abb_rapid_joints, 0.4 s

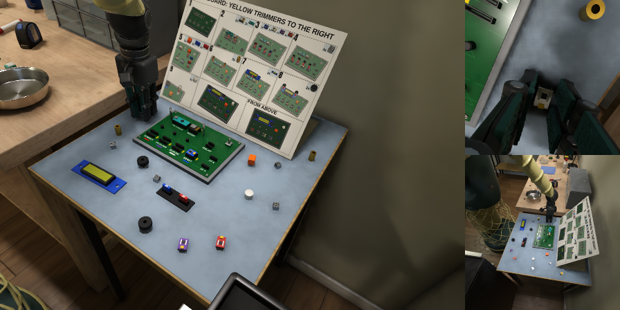R joints 132 -6 24 99 -24 -37 11, 726 28 24, 0 -1 -100, -48 88 -1, 23. Torso joints 555. Base. Camera 474 -584 494, 50 52 -70, 77 -63 9
MoveAbsJ [131.9,-5.6,23.6,99.2,-24.3,-36.8,11.3], vmax, fine, tool0;
g_MoveTo 22.6;
Set_torso [555.1];
Set_base [0.0,0.0,0.0];

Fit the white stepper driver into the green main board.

MoveAbsJ [133.0,-5.3,23.8,99.5,-23.8,-37.5,11.5], vmax, fine, tool0;
g_MoveTo 6.4;
